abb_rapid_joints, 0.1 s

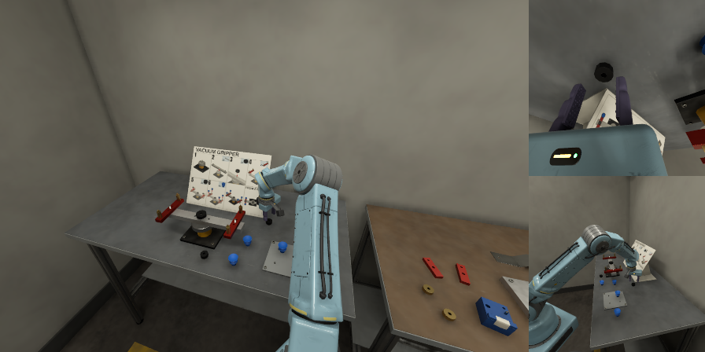R joints 52 49 34 86 -48 65 -38, 553 -307 54, -1 1 -100, -20 98 1, 48. Torso joints 501. Base. Camera 11 129 664, 68 -54 -50, -62 -79 0
MoveAbsJ [52.2,48.8,34.1,85.9,-48.3,65.1,-38.3], vmax, fine, tool0;
g_MoveTo 47.8;
Set_torso [500.5];
Set_base [0.0,0.0,0.0];

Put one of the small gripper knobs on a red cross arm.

MoveAbsJ [51.0,50.3,32.2,86.0,-47.6,62.5,-32.3], vmax, fine, tool0;
